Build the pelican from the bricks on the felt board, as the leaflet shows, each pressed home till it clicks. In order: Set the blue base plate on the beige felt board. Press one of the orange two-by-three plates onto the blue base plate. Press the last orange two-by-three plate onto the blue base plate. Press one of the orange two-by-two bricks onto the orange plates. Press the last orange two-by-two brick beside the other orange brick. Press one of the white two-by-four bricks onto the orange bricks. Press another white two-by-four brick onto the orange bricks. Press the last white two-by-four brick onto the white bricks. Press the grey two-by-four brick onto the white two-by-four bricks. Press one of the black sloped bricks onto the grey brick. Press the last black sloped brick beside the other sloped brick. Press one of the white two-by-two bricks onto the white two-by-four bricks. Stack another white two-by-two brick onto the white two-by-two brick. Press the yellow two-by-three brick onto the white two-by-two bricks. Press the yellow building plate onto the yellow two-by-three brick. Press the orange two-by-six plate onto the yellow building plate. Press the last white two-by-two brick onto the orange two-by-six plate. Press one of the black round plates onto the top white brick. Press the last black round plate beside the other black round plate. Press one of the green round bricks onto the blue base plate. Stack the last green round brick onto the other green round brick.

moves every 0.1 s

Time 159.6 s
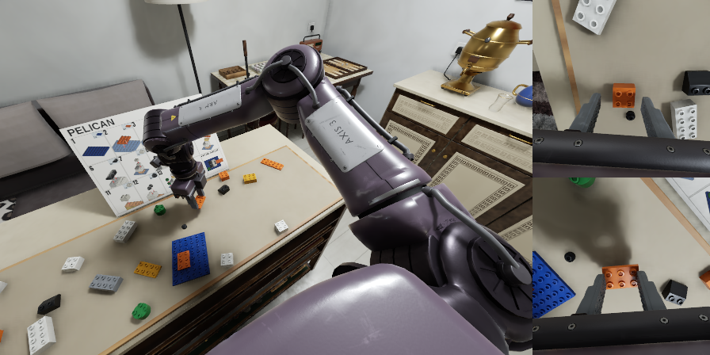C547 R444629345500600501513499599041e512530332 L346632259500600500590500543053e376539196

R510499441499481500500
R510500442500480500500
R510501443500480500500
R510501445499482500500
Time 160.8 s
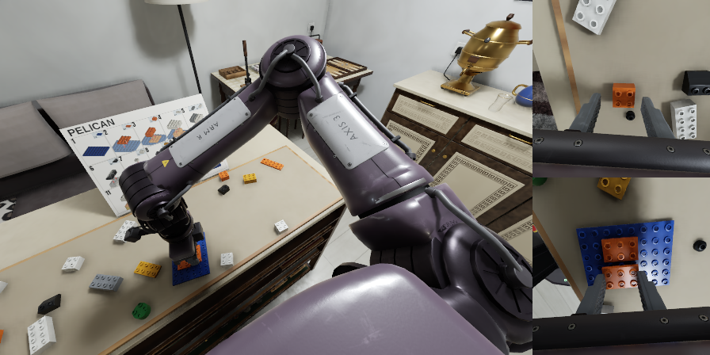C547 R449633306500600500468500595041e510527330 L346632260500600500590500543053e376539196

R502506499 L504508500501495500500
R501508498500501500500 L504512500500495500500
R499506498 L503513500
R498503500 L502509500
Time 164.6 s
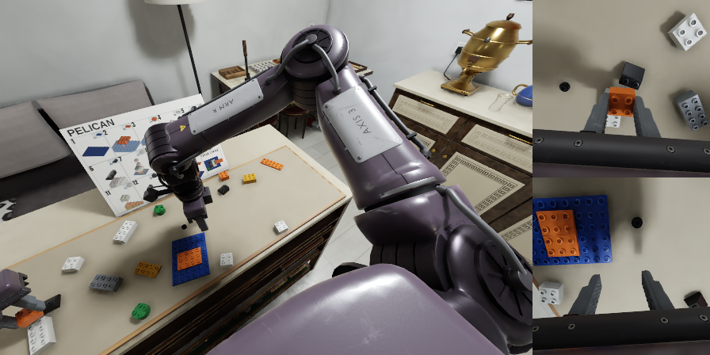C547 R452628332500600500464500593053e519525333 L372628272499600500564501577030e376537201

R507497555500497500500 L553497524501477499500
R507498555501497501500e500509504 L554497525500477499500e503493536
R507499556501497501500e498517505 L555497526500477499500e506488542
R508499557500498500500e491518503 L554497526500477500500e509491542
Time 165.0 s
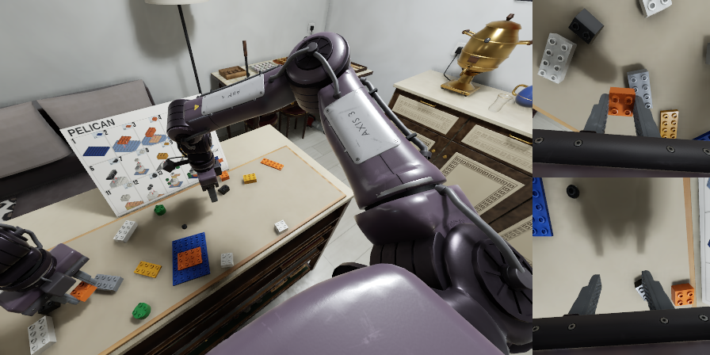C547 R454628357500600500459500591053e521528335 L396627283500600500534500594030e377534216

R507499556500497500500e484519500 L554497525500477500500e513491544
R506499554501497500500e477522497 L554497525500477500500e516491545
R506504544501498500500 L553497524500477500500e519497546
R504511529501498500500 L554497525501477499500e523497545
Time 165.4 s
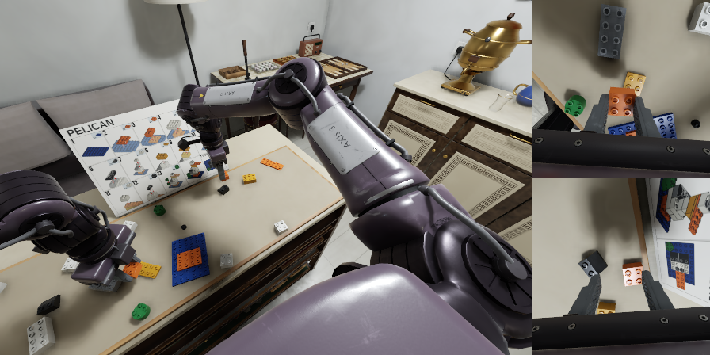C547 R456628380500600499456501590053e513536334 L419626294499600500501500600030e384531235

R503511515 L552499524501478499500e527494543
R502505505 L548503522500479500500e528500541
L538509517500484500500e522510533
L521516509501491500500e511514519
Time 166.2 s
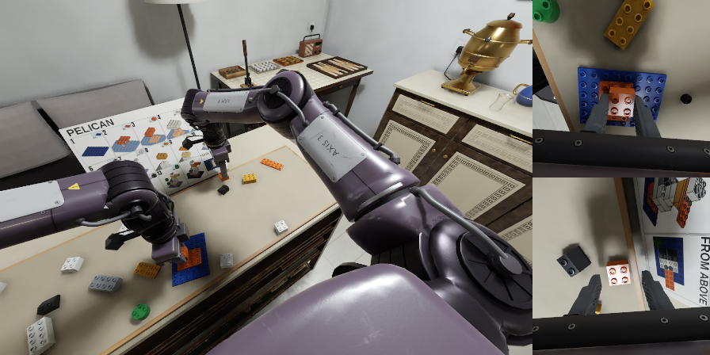C547 R457632384500600500455500589053e510540333 L441632305500600500469499595030e396533254

hold
hold
hold
L499500498
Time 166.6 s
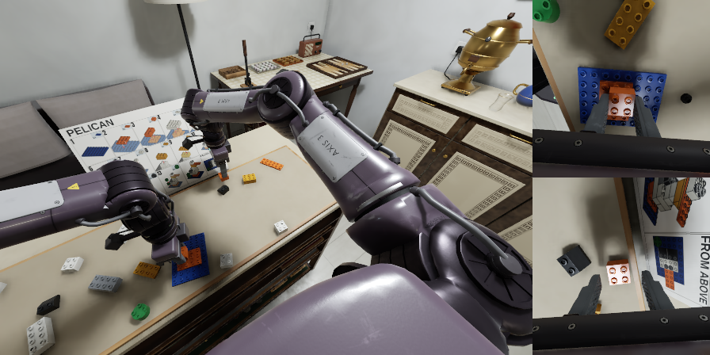C547 R457632384500600500455500589053e510540333 L441632305500600500469499595030e396533253

R502500497
hold
L500499499
hold
R501500498500500500497 L500500499
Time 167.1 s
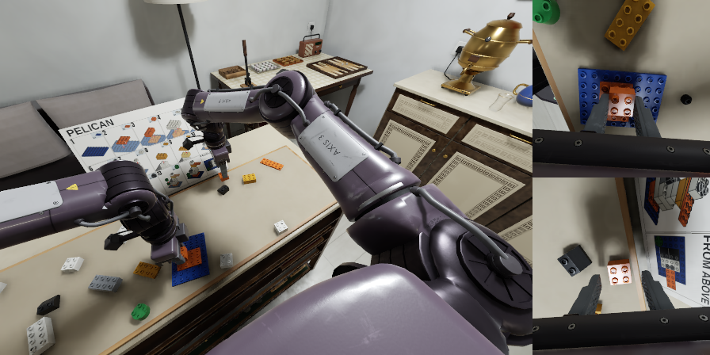C547 R457632384500600500455500589053e510540333 L440632305500600500469499595030e396533253

R502505497500499500500 L501502498
R503512497500497500500 L501504498
R503514497 L501505498
R502511498e496516501 L501504499
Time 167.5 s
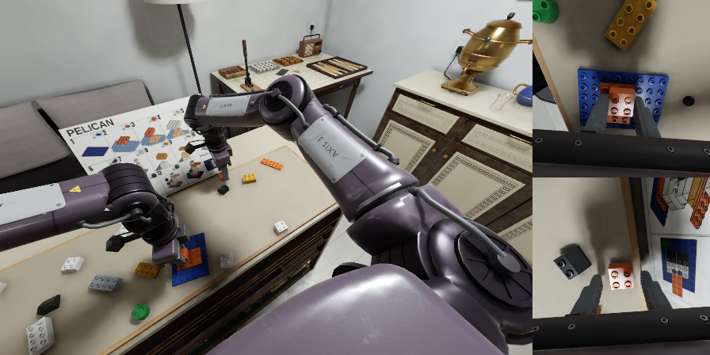C547 R457636384500600500453500588050e510542333 L441634304500600500469500595030e396534254

R501506498e495513500 L499502500
L497500501
L499500500
L502500499
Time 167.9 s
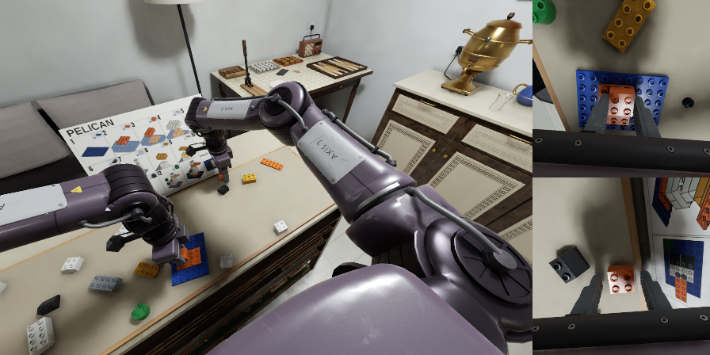C547 R457638384500600500453500588050e510544334 L440634305500600500469500595030e396535254

R501499498 L502500497
L499500496
L498500498
L500500500
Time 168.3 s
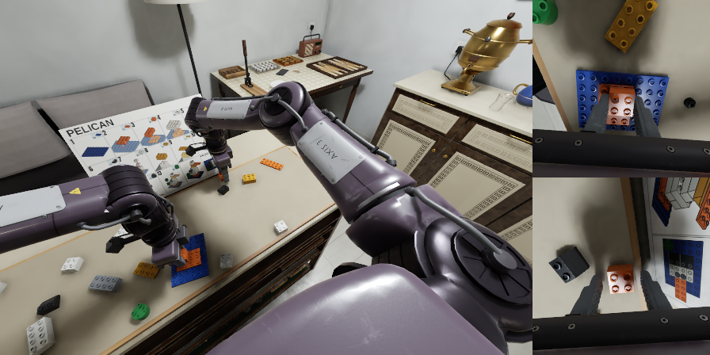C547 R457638384500600500453500588050e510544334 L440634304500600501469499595030e395535253

L501504500
L501508499
L501508499
hold
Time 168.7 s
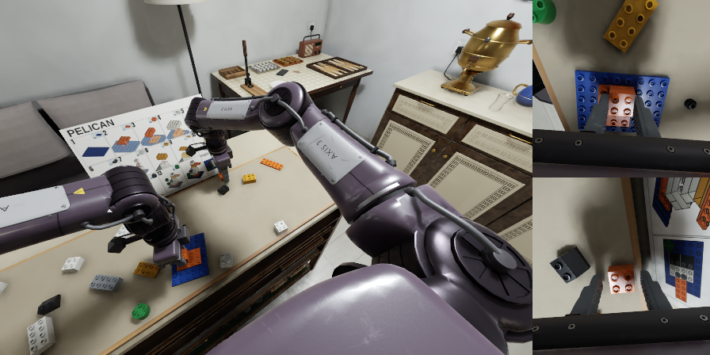C547 R457638384500600500453500588050e510545334 L440635305499600500469499595031e396535254

L501503499
L501500499
L501499499
hold
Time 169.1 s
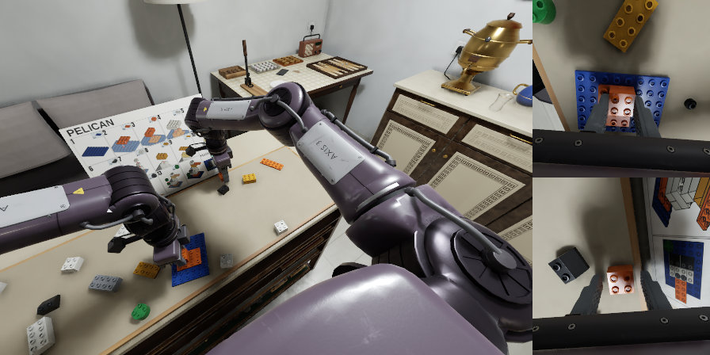C547 R457638384500600500453500588050e510545334 L440635304499600500469499595030e396535254

hold
L500499499
hold
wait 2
R501499498500500500460 L501499499500500500519
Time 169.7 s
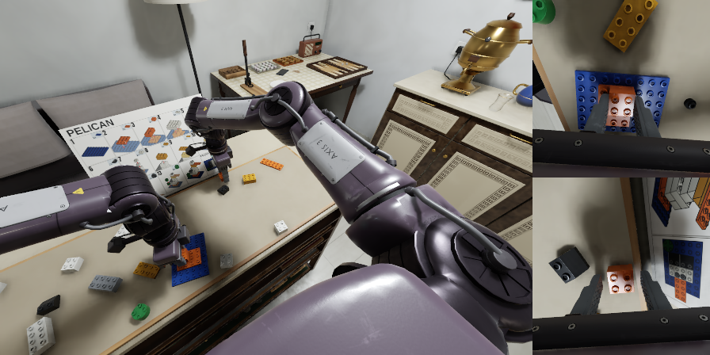C547 R457638384500600500453500588050e510544334 L440635304500600500469500595030e396535254

R501499498500500500460
R502500498500500500460
hold
R501499498
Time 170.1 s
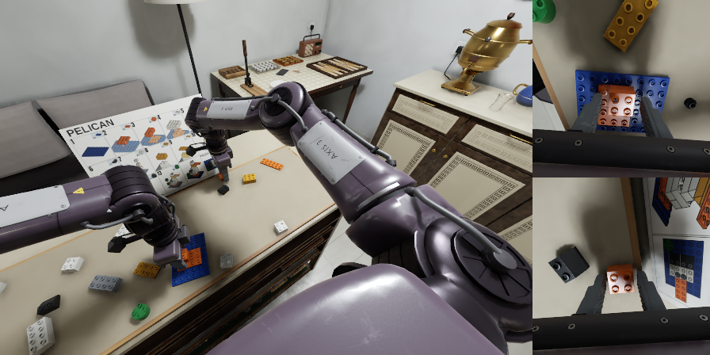C547 R458638384500600500453500588033e510545334 L441635304500600500469500595049e396535254

R501499498500500500460
hold
hold
R501492496 L498493498500501500500
R500480493 L495482498500502500500
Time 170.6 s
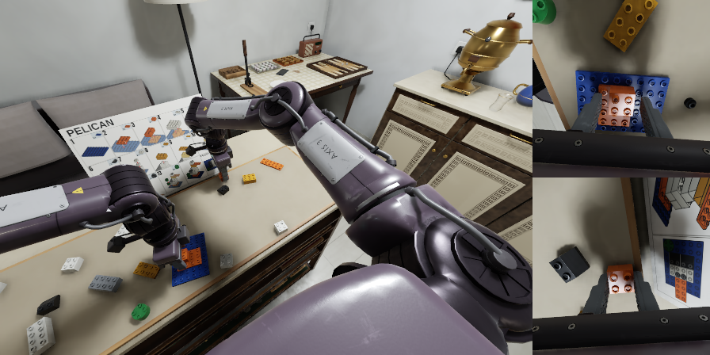C547 R457637383500600500453500588031e511544334 L440634304500600500469500595049e396535253

R499474481500501500500 L482479495500508500500
R498478462500503500500 L462485490500517500500e485487476
R496486448500503500500 L447493488500524500500e482488470
R494492443500503500500 L442497488500527500500e483491469
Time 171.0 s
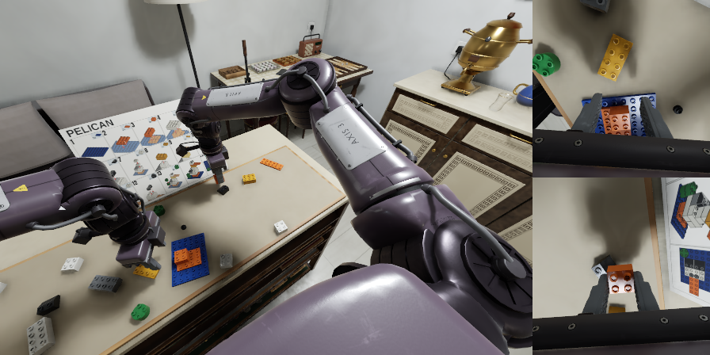C547 R456629370500600500455500589031e519535336 L425628301500600500492500600049e389529243

R493496442500504500500 L441499488500527500500e486494472
R494497443499504500500 L442500488500527500500e488496474
R495496443499503500500 L442500488500527500500e489500476
R494496443500503500500e494494496 L442499488500527501500e489506478
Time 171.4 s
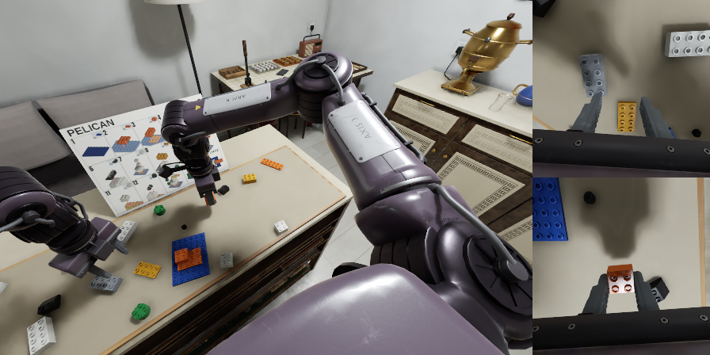C547 R453627345500600500460500592031e524534337 L400628297501600500532500595049e383527230

R494496443500504500500e488490494 L443498488500527501500e491507482
R495496443499504500500e486494494 L443499487500527501500e492509486
R495497445499504500500 L442499488500527500500e494509489
R495497448500503500500e481496491 L443500488500527500500e496509494
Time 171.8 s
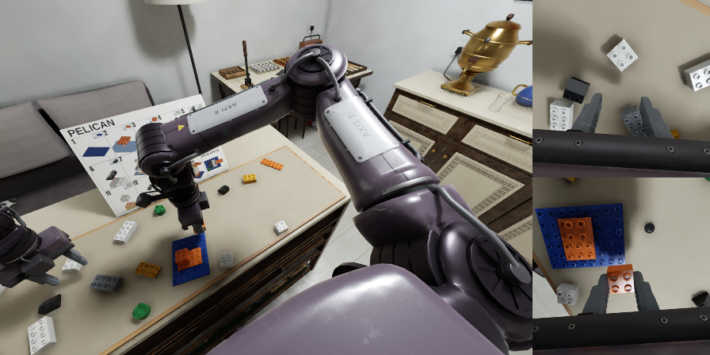C547 R450626320500600500466500594031e519531335 L374628292501600500567500574049e380530223

R497500458500502500500e481492490 L443499489500528501500e498508500
R499506473499502500500e486498493 L443498488500528501500e499509505
R500509487 L444498488500527501500e501508512
R501505496 L444499489500527501500e502512517
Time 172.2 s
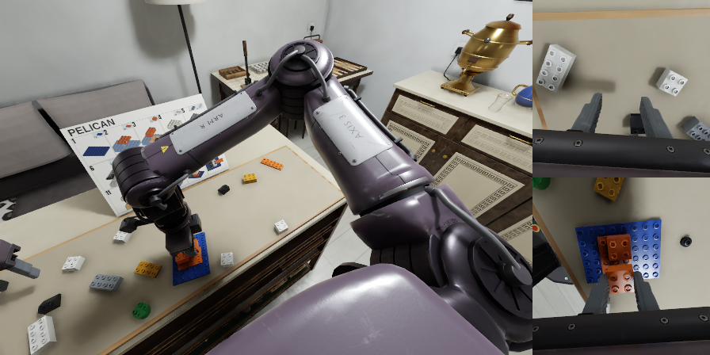C547 R449627308500600500468500595031e513529332 L348627287501600500591499542049e379533223

L446498491500527501500e504517525
L450500489500525501500
L456502489500521501500
L468508493500515501500
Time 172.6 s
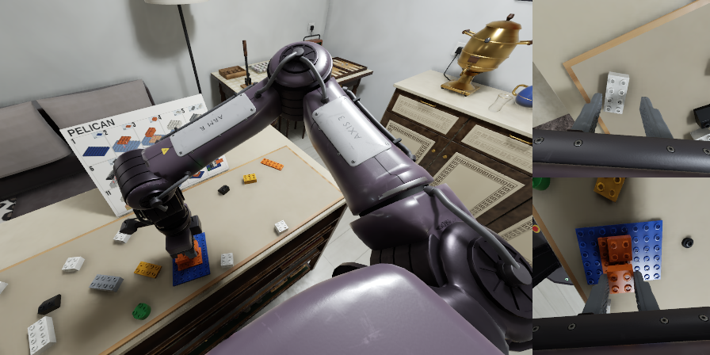C547 R449628307500600500468500595031e513529332 L325628282501600500600499506049e382541234

L482512497501510501500
L494508498
L500501498500501501500
hold
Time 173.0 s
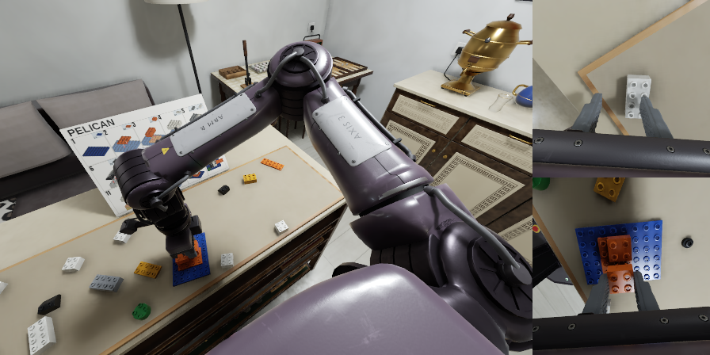C547 R449628307500600500468500595031e513529332 L320632282500600500600500497049e384546240

hold
hold
hold
R501499500 L505499498
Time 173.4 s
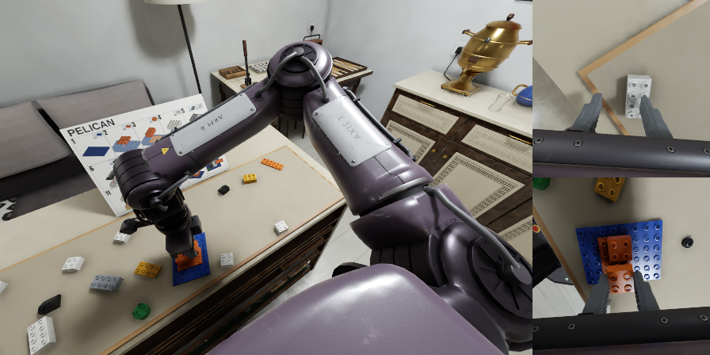C547 R449628307500600500468500595031e513529332 L320632282500600500600500497049e384546240

R501499501 L506499497
L505498498
hold
hold
hold
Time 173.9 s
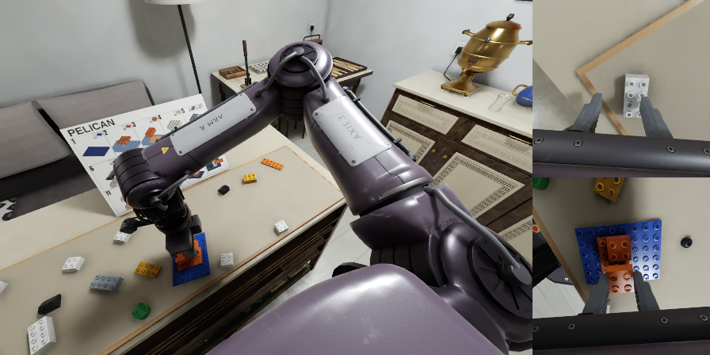C547 R449628308500600500468500595031e513529332 L321632282500600500600500497049e384545239

R501506499 L511498497500498500500
R501512499 L518498496500496500500
R501513498 L516504496
R500510498 L510513498500498500500
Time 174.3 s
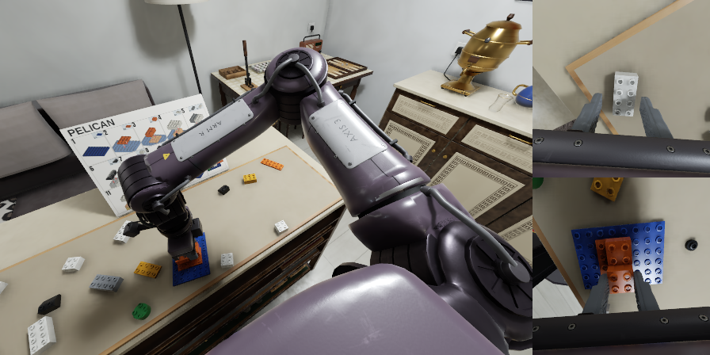C547 R449632307500600500468500595031e512532332 L325633281500600500600500501049e381542232

R500507499 L506515499e501516505
R500504500 L503512499e501516506
R500502501 L503506498
R500501503
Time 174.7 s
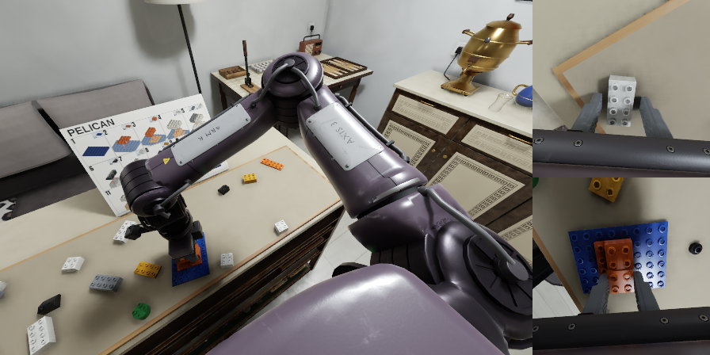C547 R448634307500600500468500595031e511533332 L326638281500600500600500502049e380546232

R501500503 L502498499
R503500501
R503500499
R503500497
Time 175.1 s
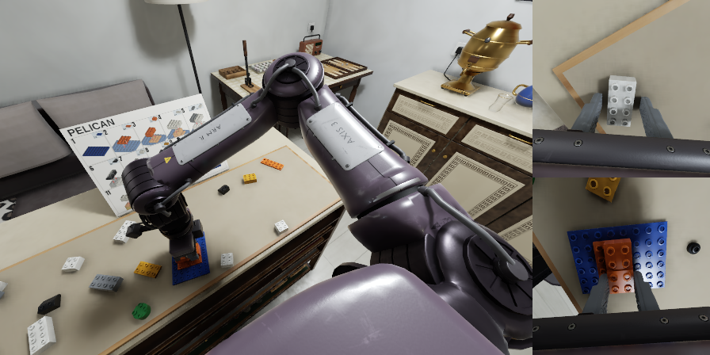C547 R448634308500600500468500595031e511533332 L326638281500600500600500502049e380546232

R503504497
R503508498
R503508499 L502499499
hold
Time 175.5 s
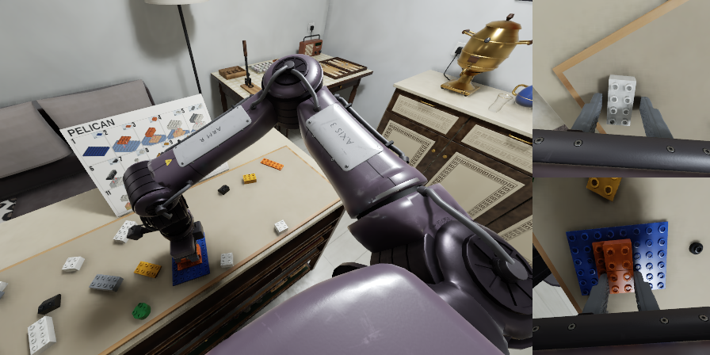C547 R448635308500600500468500595031e511534333 L326638281500600500600500502049e380546232

R502502499
R502500499
R502499499
hold
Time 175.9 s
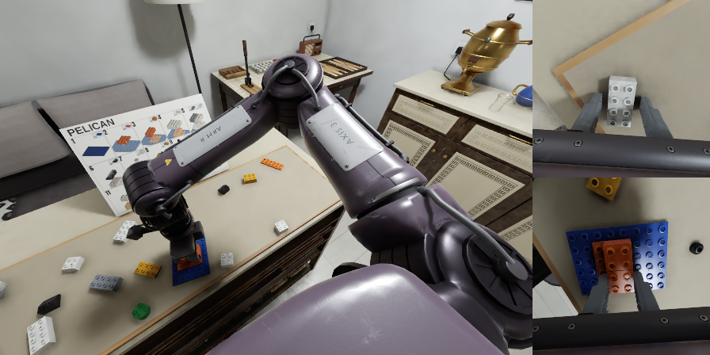C547 R449635308500600500468500595031e511534332 L326638281500600500600500502049e381546232

hold
R501499500
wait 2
L502499499
hold
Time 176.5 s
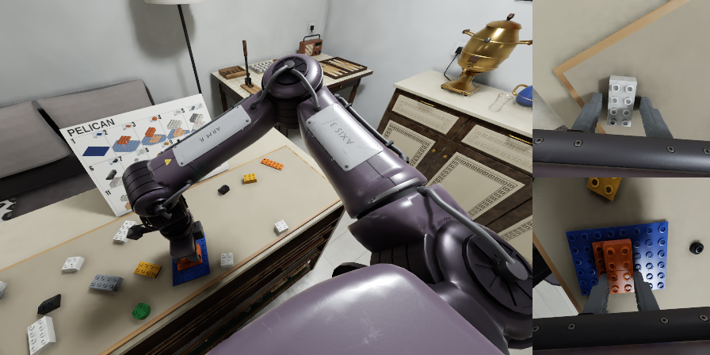C547 R449635308500600500468500595031e511534332 L326638281500600500600500502049e380546232

hold
R501499500501500500513 L502498499500500500460
L502498499500500500460
L503499499500500500460
L503499499500500500460
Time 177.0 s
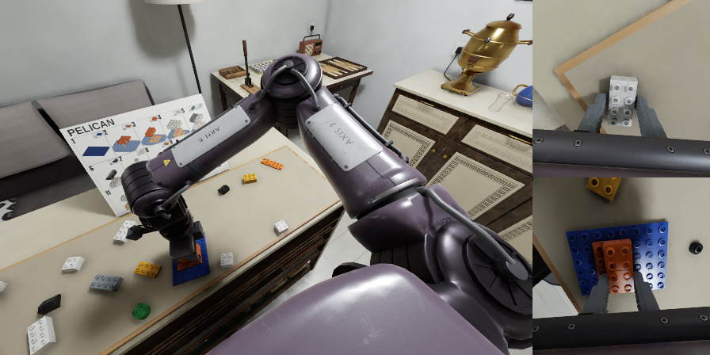C547 R448635308500600500468500595034e511533332 L326638281500600500600500502033e381547233

L503499499500500500467
hold
R502498499 L503497499
R502487500 L505486500
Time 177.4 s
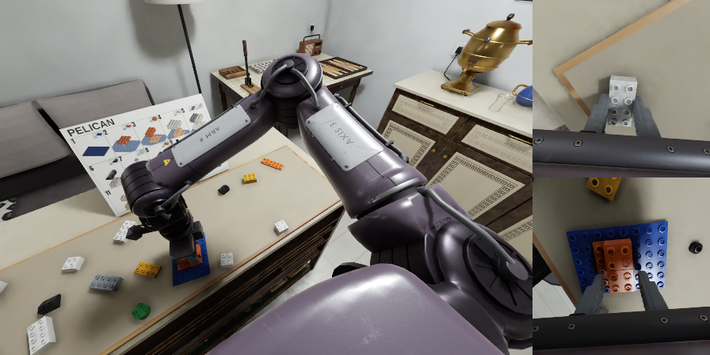C547 R449634308500600500468500595044e511533332 L326637281500600500600500502030e381546233

R503476504500499500500 L511475501
R508474520500494500500 L530476504500498500500
R514477537500489500500 L549483507500496500500
R517486548499486500500 L557489510500496500500
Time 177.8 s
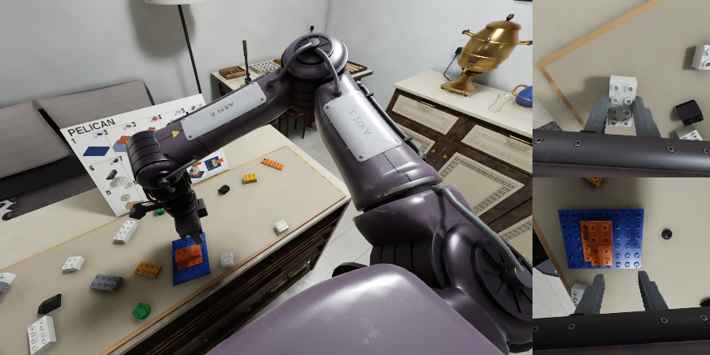C547 R452624319500600500458500591044e518527334 L341628284500600500600500506030e378539224

R518495553499485500500 L558494512500496500500
R517499555500485500500 L558498512500495500500
R517499554501484500500e514494502 L558498511500495499500e501497501
R517498553501484500500e510495501 L558497510500496499500e504491508
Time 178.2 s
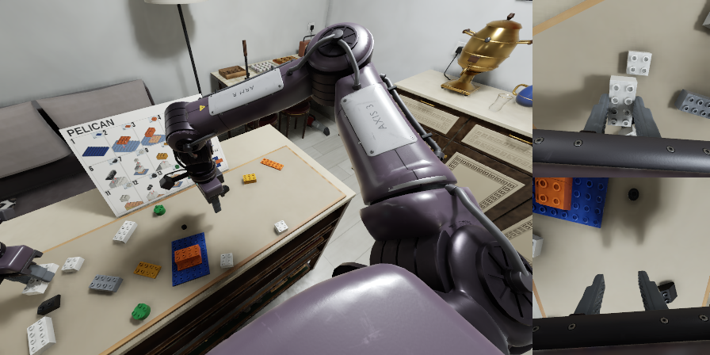C547 R459623343500600500438500578044e527525335 L365628289500600500599500512030e377538218

R518498553500484500500e507498501 L558496511500496500500e505491512
R518498553500484500500e503504502 L558497511500496500500
R517498551500485501500e502509504 L558497512500496499500e506494519
R514500541500488500500 L558497511500495499500e509491524
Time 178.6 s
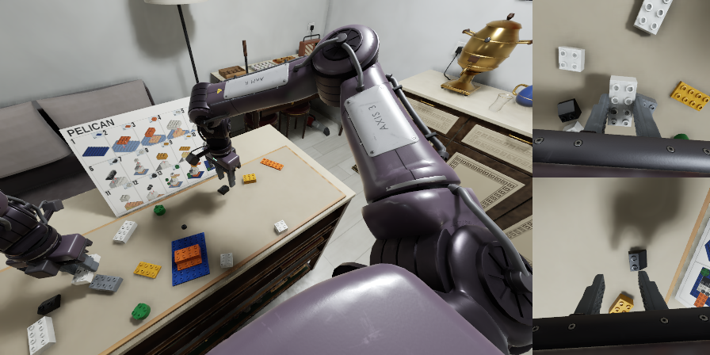C547 R466623366500600499422500562044e531525336 L390626294500600500598500518030e379534223

R511500529501491500500 L558497511500495500500e510494526
R505499514 L557497510500496500500e511498528
R502498503 L557497510500496499500e515494531
L557496511500495499500e519490533
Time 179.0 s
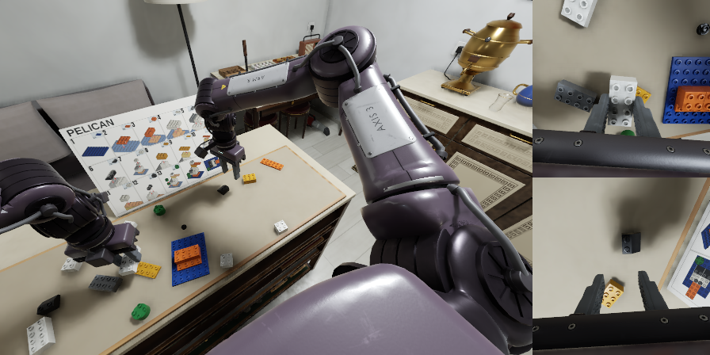C547 R468623371500600500418500557044e530526336 L415625299500600500597500525030e384531235

L556497511500495500500e521493534
L554498510500496500500
L550499509500496500500
L535504506
